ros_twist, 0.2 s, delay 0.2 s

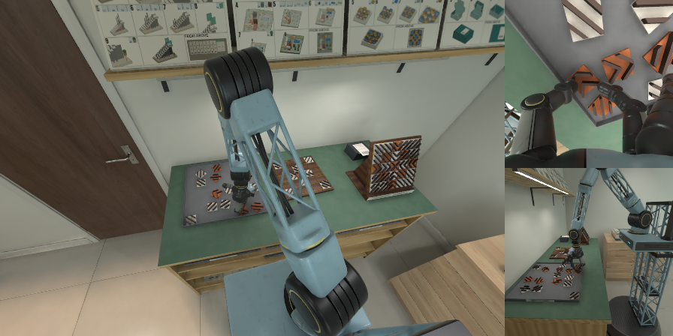R 554 102 43, 1 0 -100, 82 -57 0, 33, tips 0 -31 176, 30 124 158, 0 26 178, -30 124 158. Base. Head -14 47. Camera 17 184 920, 66 -17 -73, -24 -97 0

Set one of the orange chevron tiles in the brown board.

twist: {linear: {x: 0.002, y: -0.005, z: 0.070}, angular: {x: 0.00, y: 0.00, z: 0.00}}
gripper: {position: 0.018}
thumb: {thumb_x: 0.000, thumb_y: 0.000, thumb_z: 0.000}
index: {index_x: 0.000, index_y: -0.032, index_z: 0.023}
middle: {middle_x: 0.000, middle_y: 0.000, middle_z: 0.000}
ring: {ring_x: 0.000, ring_y: -0.032, ring_z: 0.023}
cmd_vel: {linear: {x: 0.000, y: 0.000}, angular: {z: 0.00}}
head: {pan: 0.00, tilt: 0.00}
